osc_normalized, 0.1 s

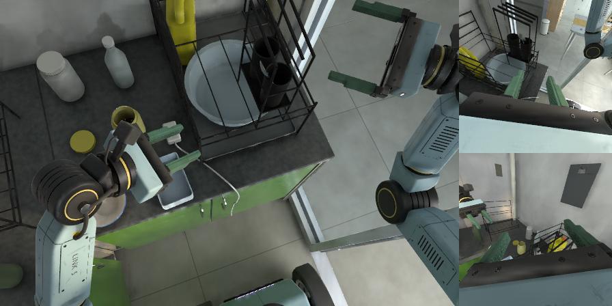R 548 -153 1371, 64 76 -7, 73 -59 34, 110. L 504 146 1259, 28 -83 -49, -96 -26 -10, 46. Camera 287 173 1824, 29 -16 -94, -33 -94 6

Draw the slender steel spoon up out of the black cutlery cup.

[0.000, 0.000, 0.000, 0.000, 0.000, 0.000, -1.00, 0.089, -0.110, -0.039, 0.039, -0.011, -0.046, 0.17]
